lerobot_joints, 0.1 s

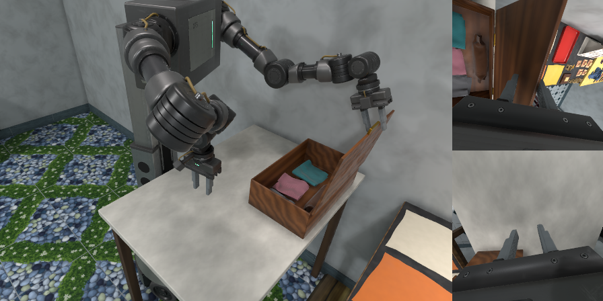R joints 86 50 -127 144 -66 -33 100, 272 -322 192, 0 0 -100, -97 23 0, 40. L joints 58 -16 -8 56 -13 -87 -82, 756 8 356, 43 -19 -88, 81 -35 47, 38. Torso joints 915. Base. Camera 563 -957 822, -27 78 -57, 94 35 4
{"right_j1.pos": 85.8, "right_j2.pos": 50.4, "right_j3.pos": -127.2, "right_j4.pos": 143.5, "right_j5.pos": -65.6, "right_j6.pos": -33.3, "right_j7.pos": 99.8, "right_grip.pos": 36, "left_j1.pos": 58.0, "left_j2.pos": -16.4, "left_j3.pos": -7.6, "left_j4.pos": 56.1, "left_j5.pos": -13.5, "left_j6.pos": -87.4, "left_j7.pos": -82.5, "left_grip.pos": 35, "t1.pos": 915.0, "forward.pos": 0.0, "left.pos": 0.0, "turn_left.pos": 0.0}

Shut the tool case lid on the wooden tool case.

{"right_j1.pos": 85.9, "right_j2.pos": 50.3, "right_j3.pos": -127.2, "right_j4.pos": 143.6, "right_j5.pos": -65.7, "right_j6.pos": -33.3, "right_j7.pos": 99.9, "right_grip.pos": 36, "left_j1.pos": 56.7, "left_j2.pos": -16.4, "left_j3.pos": -7.4, "left_j4.pos": 59.0, "left_j5.pos": -14.0, "left_j6.pos": -89.1, "left_j7.pos": -82.3, "left_grip.pos": 32, "t1.pos": 914.9, "forward.pos": -0.1, "left.pos": 0.0, "turn_left.pos": 0.0}
